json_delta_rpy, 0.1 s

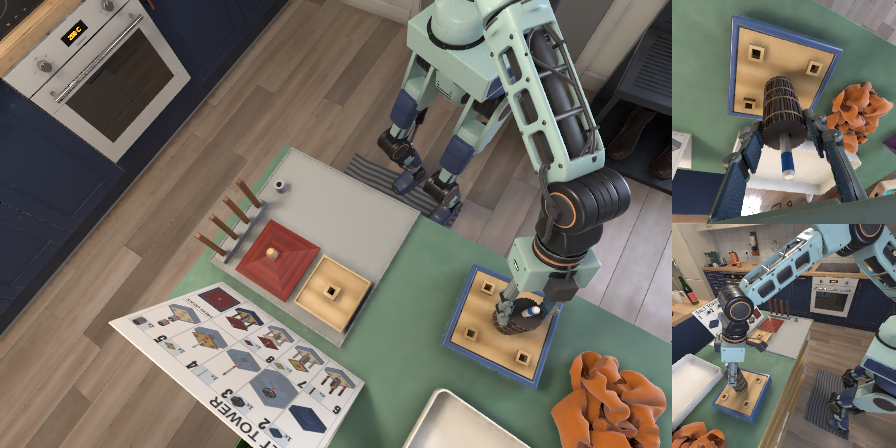R 434 556 183, 20 27 -94, -81 58 -1, 56. Base. Camera 679 473 879, -13 -35 -93, -78 62 -13

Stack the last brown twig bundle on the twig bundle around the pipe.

{"arm": {"position": {"x": -0.3, "y": 0.1, "z": -0.8}, "rotation": {"roll": 0.1, "pitch": -0.1, "yaw": 0.0}, "grip": 0.57}}
